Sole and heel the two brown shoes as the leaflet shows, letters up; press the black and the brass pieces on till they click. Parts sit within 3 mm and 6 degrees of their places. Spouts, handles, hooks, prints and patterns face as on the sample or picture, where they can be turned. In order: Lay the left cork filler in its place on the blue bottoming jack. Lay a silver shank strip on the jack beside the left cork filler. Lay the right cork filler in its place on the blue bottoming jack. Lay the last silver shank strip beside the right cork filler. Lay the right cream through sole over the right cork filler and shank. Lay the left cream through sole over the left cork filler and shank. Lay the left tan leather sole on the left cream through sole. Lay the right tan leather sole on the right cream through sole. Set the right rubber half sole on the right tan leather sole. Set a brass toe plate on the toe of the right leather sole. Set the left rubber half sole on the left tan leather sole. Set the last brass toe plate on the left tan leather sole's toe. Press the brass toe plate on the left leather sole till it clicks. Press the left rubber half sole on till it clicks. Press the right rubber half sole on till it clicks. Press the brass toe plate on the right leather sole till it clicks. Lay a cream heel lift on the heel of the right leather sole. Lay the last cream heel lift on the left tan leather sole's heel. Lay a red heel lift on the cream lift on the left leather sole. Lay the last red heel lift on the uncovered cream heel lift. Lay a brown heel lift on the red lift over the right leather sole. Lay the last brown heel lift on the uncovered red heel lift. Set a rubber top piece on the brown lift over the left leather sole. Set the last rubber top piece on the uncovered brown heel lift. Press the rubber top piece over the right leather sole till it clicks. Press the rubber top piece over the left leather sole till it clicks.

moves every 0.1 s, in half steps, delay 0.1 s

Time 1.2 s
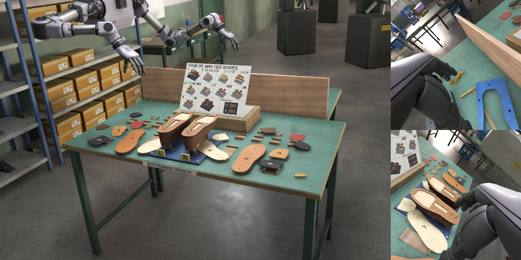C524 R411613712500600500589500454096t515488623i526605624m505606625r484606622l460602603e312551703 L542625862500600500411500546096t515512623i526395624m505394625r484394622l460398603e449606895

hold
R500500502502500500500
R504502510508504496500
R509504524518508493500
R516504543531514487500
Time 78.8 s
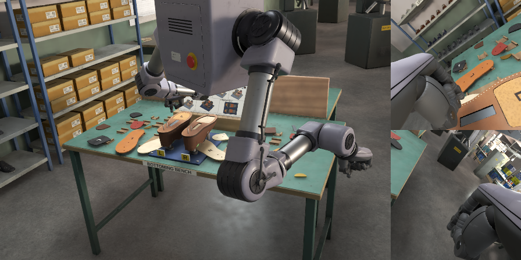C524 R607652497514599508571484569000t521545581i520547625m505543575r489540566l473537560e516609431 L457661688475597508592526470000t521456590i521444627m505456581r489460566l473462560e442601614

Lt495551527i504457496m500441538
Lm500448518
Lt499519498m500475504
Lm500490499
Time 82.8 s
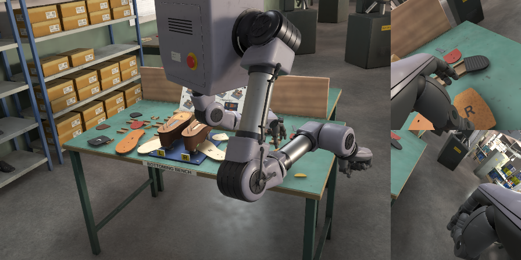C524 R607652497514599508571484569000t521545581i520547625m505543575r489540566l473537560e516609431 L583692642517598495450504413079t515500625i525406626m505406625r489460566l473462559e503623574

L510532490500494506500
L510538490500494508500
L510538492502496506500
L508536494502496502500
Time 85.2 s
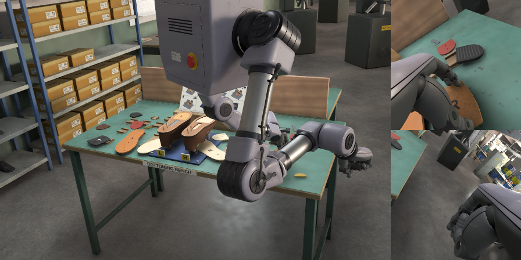C524 R607652497514599508571484569000t521545581i520547625m505543575r489540566l473537560e516609431 L587703640513599496455503411066t515498624i523424626m505408625r489460566l473462559e511620577

Li499505500
Li499506500
Lt500499500i499506500
Li499507499
Li499507499
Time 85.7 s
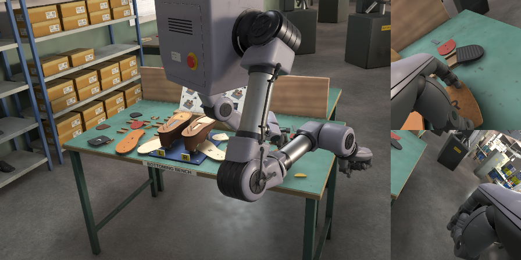C524 R607652498514599508571484569000t521545581i520547625m505543575r489540566l473537560e516609431 L587703641513599497455503411064t515498624i523429626m505409625r489460566l473462559e511620577

Li499507499
hold
Li500504500
Li500504500
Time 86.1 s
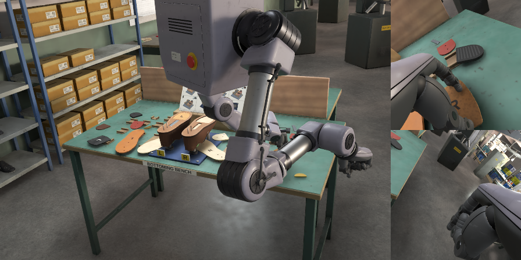C524 R607652497514599508571484569000t521545581i520547625m505543575r489540566l473537560e516609431 L587703640513599497455503411060t515498624i522436625m505408625r489460566l473462559e511620577

Li500504500
Li500505500
Li499506500
hold
Li499508499
Li499509499
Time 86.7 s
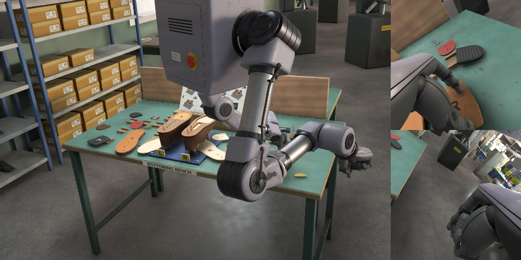C524 R607652498514599508571484569000t521545581i520547625m505543575r489540566l473537560e516609431 L587702641513599497455503411060t515499624i522439626m505409626r489460566l473462559e511620577

Li499507499
Lt500495500i500501499m500501499
Lt500490501i500502499m500503500r500500498l500500498
Lr500500497
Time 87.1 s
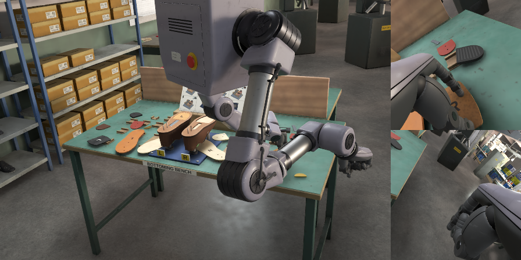C524 R607652498514599508571484569000t521545581i520547625m505543575r489540566l473537560e516609431 L587702641513599496455503411056t515498624i521445626m505410625r489460566l473462559e511620577

Li500502499m500503500r500500497l500500497
Lt500492500r500500497
Lr500500497l500500498
hold
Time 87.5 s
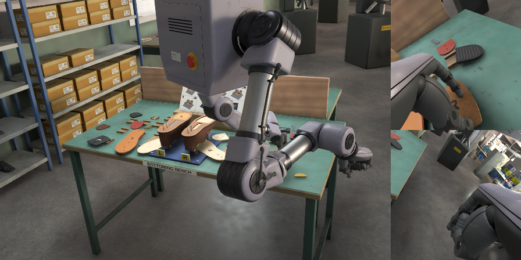C524 R607652497514599508571484569000t521545581i520547625m505543575r489540566l473537560e516609431 L587703640513599496455503411054t515497625i521448624m505408625r489460563l473462557e511620577

Lr500499498l500499498
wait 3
L494506498
L494502498
L496498500
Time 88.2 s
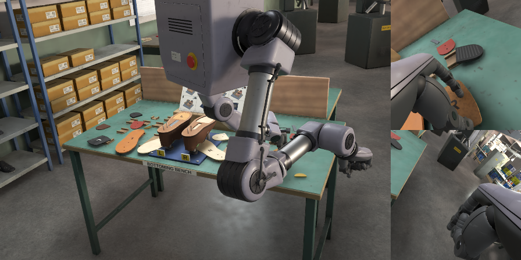C524 R607652497514599508571484569000t521545581i520547625m505543575r489540566l473537560e516609431 L587703640513599496455502411054t515496624i521448624m505407625r488459560l473461554e511620577

L496492500
L498486500
L500480500r500499499l500500499
L500476500
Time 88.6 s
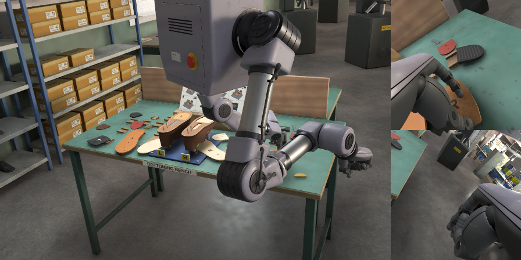C524 R607652497514599508571484569000t521545581i520547625m505543575r489540566l473537560e516609431 L586701640512599496455502411053t515495624i521448624m505407625r488459560l473461554e510620576

L500474500
L500474500
L500476500
L500480500
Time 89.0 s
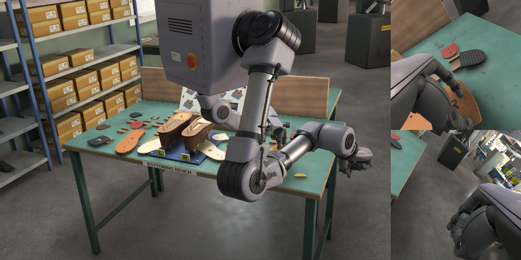C524 R607652497514599508571484569000t521545581i520547625m505543575r489540566l473537560e516609431 L586695640512599496455502411053t515495624i521448624m505407625r488458559l473461553e508621573

L500486500
hold
hold
L498500502
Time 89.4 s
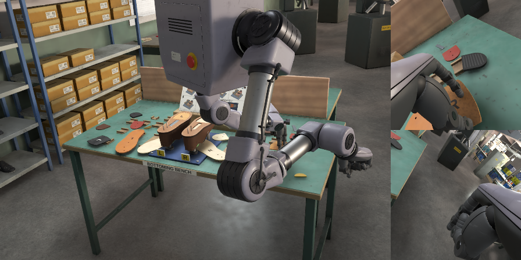C524 R607652497514599508571484569000t521545581i520547625m505543575r489540566l473537560e516609431 L586692640512599496455502411053t515495624i521448624m505407625r488458559l473461553e507621573

L486494509
L469486521
L446480534500500498500
L430474543
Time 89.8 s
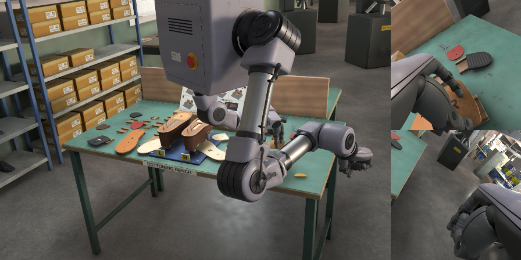C524 R607652497514599508571484569000t521545581i520547625m505543575r489540566l473537560e516609431 L582690643513599496455502411053t515495624i521448624m505407625r488458559l473461553e505622573

L416468552502502498500
L409464558502502498500
L405462560500500498500
L403460560500500498500
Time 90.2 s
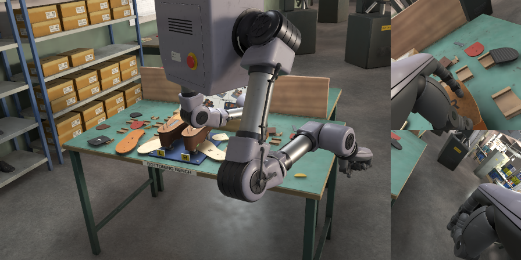C524 R607652497514599508571484569000t521545581i520547625m505543575r489540566l473537560e516609431 L563683655514599497454504411053t515495624i521448624m505407625r488458559l473461553e488625578

L403460560500502498500
L403462562500502498500
L405464560500500498500
L403464560500500498500
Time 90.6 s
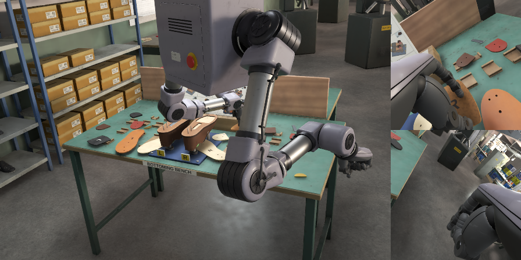C524 R607652497513599509571484569000t521545581i520547625m505543575r489540566l473537560e516609431 L542675668516599496453504412053t515495624i521448624m505407625r488458559l473461553e466622590

L403466560502500498500
L401468564502500496500
L403474562
L405478560500502498500
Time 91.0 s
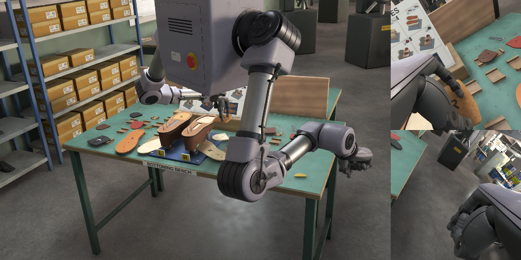C524 R607652497513599509571484569000t521545581i520547625m505543575r489540566l473537560e516609431 L521668681518598497453506412053t515495624i521448624m505407625r488458559l473461553e443607606

L409488556500502498500
L424500547500500498500
L453520530
L481532513
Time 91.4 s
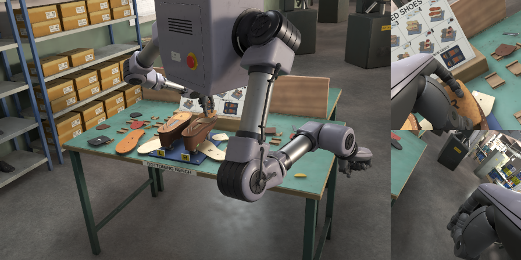C524 R607652497513599509571484569000t521545581i520547625m505543575r489540566l473537560e516609431 L503666692520598497453507412053t515495624i521448624m505407625r488458559l473461553e430590617

L498526500
L500510498
hold
hold
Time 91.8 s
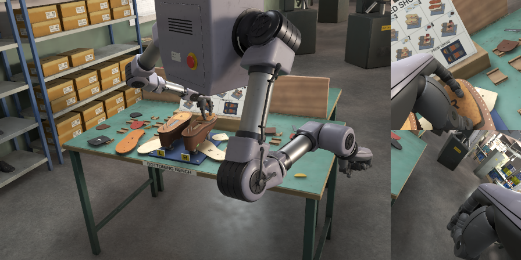C524 R607652497514599508571484569000t521545581i520547625m505543575r489540566l473537560e516609431 L502670692520598497453507412053t515495624i521448624m505407625r488458559l473461553e432593616

L502500500
hold
L500504500504500498500
L500510500508500498500
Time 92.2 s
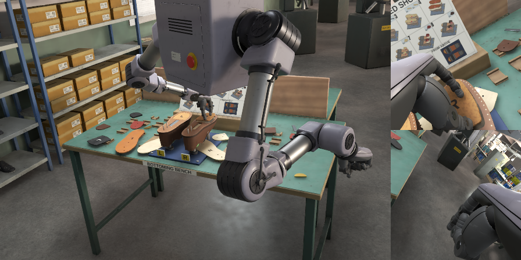C524 R607652497514599508571484569000t521545581i520547625m505543575r489540566l473537560e516609431 L503670693520598497453507412053t515495624i521448624m505407625r488458559l473461553e432593616

L502514498510500498500
L502514500
L500510500
hold
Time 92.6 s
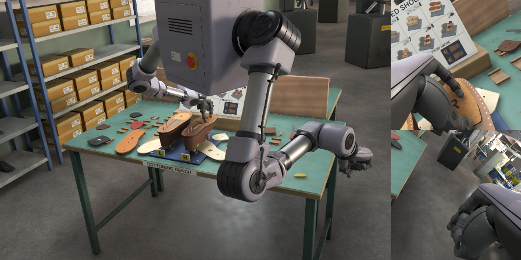C524 R607652497514599508571484569000t521545581i520547625m505543575r489540566l473537560e516609431 L503673693521598503453512413053t515495624i521448624m505407625r488458559l473461553e433596613

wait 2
Lt500495501i500495502m500504500r500501501l500500501
Lt500502501i502478504m500499500r500501503l500500503
Lt500509500i503462503m500494500r500502506l500501505
Lt500512500i504461500m500492500r500501506l500501505
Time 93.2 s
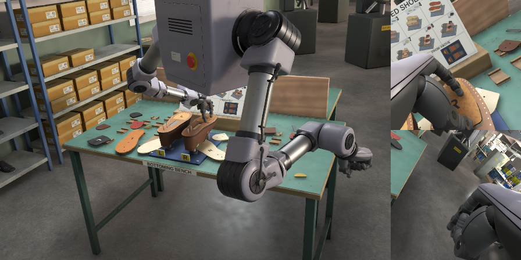C524 R607652497514599508571484569000t521545581i520547625m505543575r489540566l473537560e516609431 L503673693521598502453512413060t515496625i522435627m505407625r488459561l473461555e433597612

Lt500512499i503470497
Lt500512498i501486497
Lt500512497
L496502496t500513497
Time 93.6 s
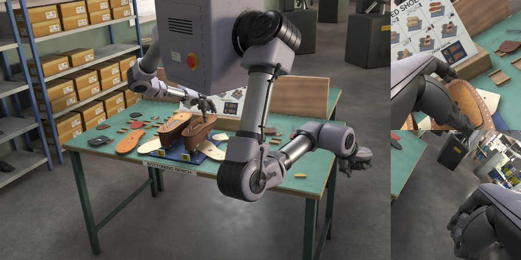C524 R607652498514599508571484569000t521545581i520547625m505543575r489540566l473537560e516609431 L503673693521598503453512413086t515500626i525400626m505399625r489460566l473462559e434597613

L496500496t500514496
Lt500515495
L500494498t500501499
L500482500t500495502
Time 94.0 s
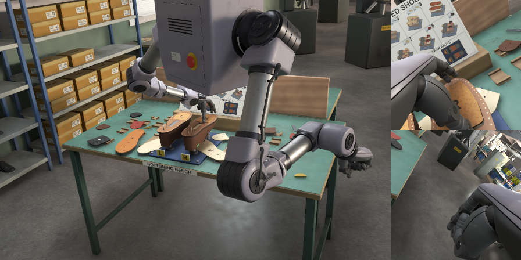C524 R607652497514599508571484569000t521545581i520547625m505543575r489540566l473537560e516609431 L503673693521598502453512412096t515513622i525399625m505399625r489460566l473462559e433596613

L494472504t500493502
L486462507t500495502
L482460507
L480464505
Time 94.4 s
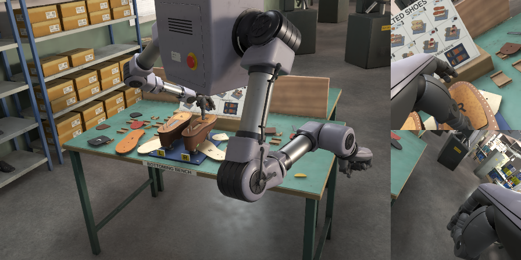C524 R607652497514599508571484569000t521545581i520547625m505543575r489540566l473537560e516609431 L501667693521598503453512413094t515508624i525399625m505399625r489460566l473462559e429590616

L488474503
hold
hold
hold
